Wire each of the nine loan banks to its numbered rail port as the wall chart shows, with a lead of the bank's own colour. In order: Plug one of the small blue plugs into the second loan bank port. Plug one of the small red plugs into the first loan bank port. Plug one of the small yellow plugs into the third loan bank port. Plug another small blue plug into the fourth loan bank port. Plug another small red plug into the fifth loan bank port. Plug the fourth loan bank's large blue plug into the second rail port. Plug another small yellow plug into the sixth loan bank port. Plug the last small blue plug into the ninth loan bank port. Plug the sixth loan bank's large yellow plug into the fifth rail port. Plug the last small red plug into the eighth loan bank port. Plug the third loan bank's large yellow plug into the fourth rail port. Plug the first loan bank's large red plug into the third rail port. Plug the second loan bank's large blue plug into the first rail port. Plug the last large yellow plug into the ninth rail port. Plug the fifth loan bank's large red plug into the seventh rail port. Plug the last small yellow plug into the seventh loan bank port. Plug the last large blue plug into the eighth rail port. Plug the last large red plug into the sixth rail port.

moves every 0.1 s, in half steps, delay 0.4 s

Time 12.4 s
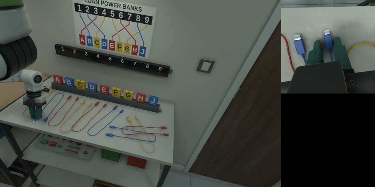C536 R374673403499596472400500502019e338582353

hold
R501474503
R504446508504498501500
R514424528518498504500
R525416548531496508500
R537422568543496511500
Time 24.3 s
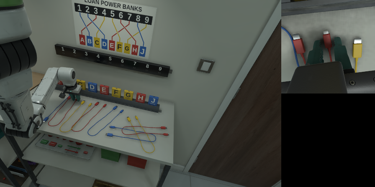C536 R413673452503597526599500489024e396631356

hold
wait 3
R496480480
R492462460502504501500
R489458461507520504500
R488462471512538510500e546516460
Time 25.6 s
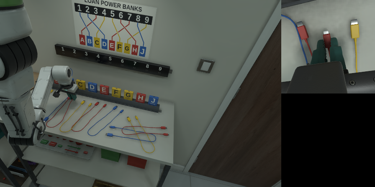C536 R411664445504595530597504475012e404634347

R466462521526564529500e414470479
R463464524528562532500
R462468526528560536500
R464470526532560539500
R466470527531558541500
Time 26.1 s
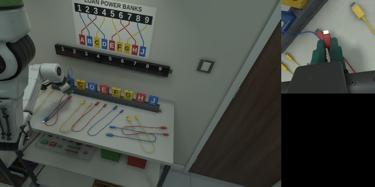C536 R405653446507587548566532432012e391631340

R464470526530554543500e434456483
R466470527532552546500e439454487
R469472526533552548500e438448489
R471472526532550550500
R473472525532546552500
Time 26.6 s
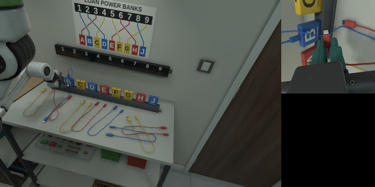C536 R395645453511575565507565424012e369621336

R475472526533542555500
R477474526535540555500
R478476529534538557500
R482480532534536559500e461442525
R484484537534532559500e474458530
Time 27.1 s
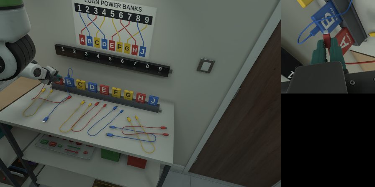C536 R387637460515559579446572456012e352606335

R487492542535528561500e488478532
R490500545535526561500e500498534
R486508544531522554500
R471518539519512533500
R466520529508504513500
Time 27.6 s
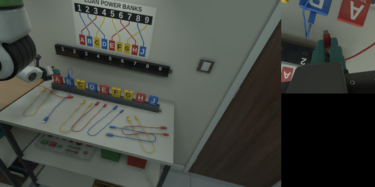C536 R382632469518540590408539501012e341591340

R477512514501500503500
R492504504
hold
hold
hold
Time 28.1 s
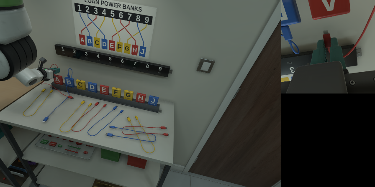C536 R376635479520525595402500520012e341589349

R503498499
R505498497
hold
hold
hold
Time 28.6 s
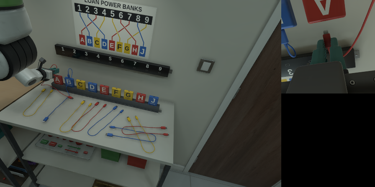C536 R375635480519526595402500520012e341589350

R494510500497502503500
R487518502492504504500
R489518501
R496514499
R500514500
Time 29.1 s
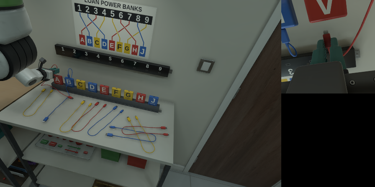C536 R376635479519526595402500520012e341589350

R500512500
R500516500
R500520500
R500524500
R501526498
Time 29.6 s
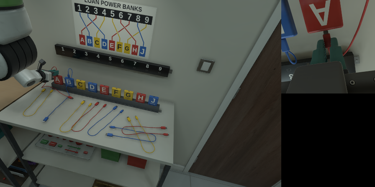C536 R374639480521529593402499522012e340586353

hold
hold
R500508500
R502500501493500502512
hold
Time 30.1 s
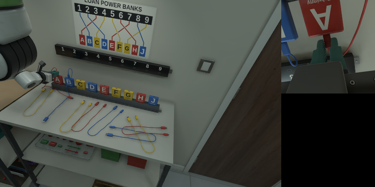C536 R374641480521527594402500522012e341588352

hold
R501500498
R500500500500500500500
R498498499
hold
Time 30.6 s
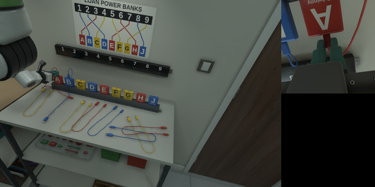C536 R374641480521529593402500522012e341587353

hold
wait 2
R496490473
R490480444
R484470417503502503500
R483466409508506509500
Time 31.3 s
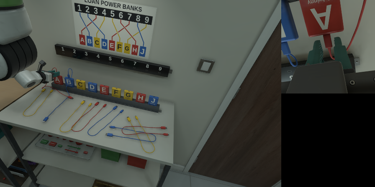C536 R374641480521529593402500522024e340587353

R486470426519520525500
R490478453533534542500
R493486468539542550500
R494490471539544550500e504504489
R490500478536544551500e509518497
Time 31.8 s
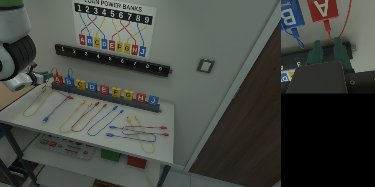C536 R370634462522526594403494524024e337583337

R488512486534544553500e514532509
R490520497531544554500e516538524
R494524505531544556500e518538537
R495524509527544559500e520536544
R494522511523544560500e516526549
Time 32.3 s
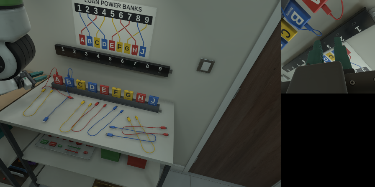C536 R368632455549510586432443546024e337582331

R496522513521542561500e509514551
R496522513518542562500e502498553
R496522511514540563500
R494522511511538564500
R498524512509538566500
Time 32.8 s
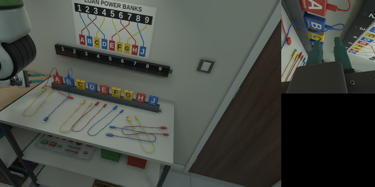C536 R366638456573523565491410542024e342591340

R498522512506536567500
R498522512503532570500
R496524511500528571500
R499526510496524572500
R499528510494522573500
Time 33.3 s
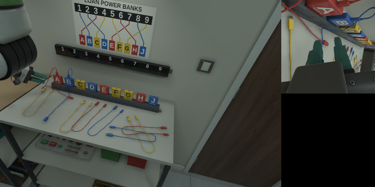C536 R365645459569559542555420522024e339584353

R499532510492518573500e508446568
R496536511491512568500e520476569
R498544512494506546500
R498548512499502523500
R496536505
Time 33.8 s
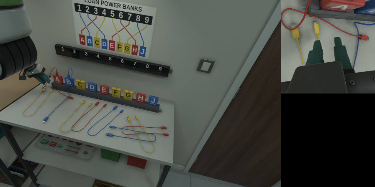C536 R364652462526592528596472503024e336565366

hold
R498500499500500500500
hold
hold
R501522504500498500500
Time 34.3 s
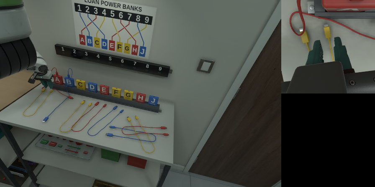C536 R364662464500597525600500500024e340565377

R501544509502496501500
R503554511
R500544513
R500526506
hold
R498500499
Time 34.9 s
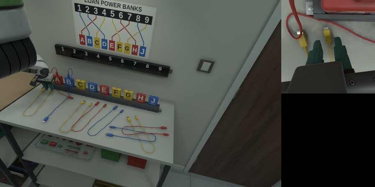C536 R364668466500597525600500501024e342568378

R498500499500500500476
hold
hold
hold
hold
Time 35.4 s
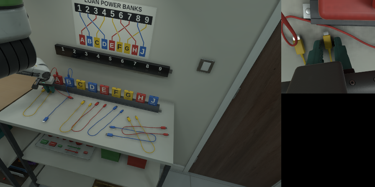C536 R364673467499597526600500501024e344573380

hold
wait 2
R496484478
R493466456501498496500
R492450445504488474500
R497444451506476449500e459482410
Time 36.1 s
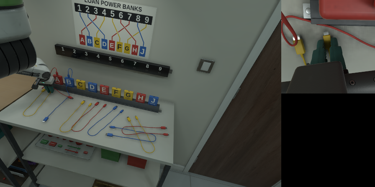C536 R364673467500597526600500501012e344573380

R500436466507468437500e469492413
R508432482507466433500e481504429
R523434493503464432500e491518441
R536442499500462433500
R544450501498462434500
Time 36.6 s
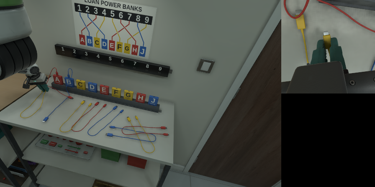C536 R362662456519594529596477513012e337568366

R550456501496460434500
R554462502491458434500
R553466504489458436500
R553470504488458438500
R553472506488458439500
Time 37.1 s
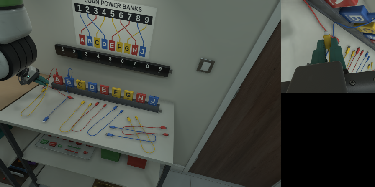C536 R370647455557570543558429541012e334573350

R553472506485456441500
R552474508483456442500
R551476510483454442500
R552476514481454441500
R551478518480454443500
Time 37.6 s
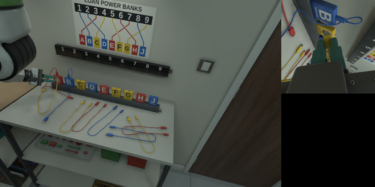C536 R384639456568540562492421560012e339586339

R549480524480452445500
R547488532478450449500e485452588
R544494541476448450500
R545504550477448453500
R548512549478452457500
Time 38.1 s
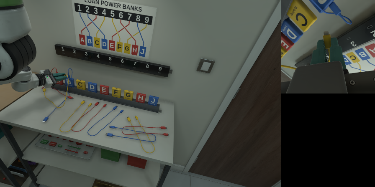C536 R398632459553521582432453556012e337583339

R553520531485468474500
R553520512493486489500
R533512502
hold
R500500500
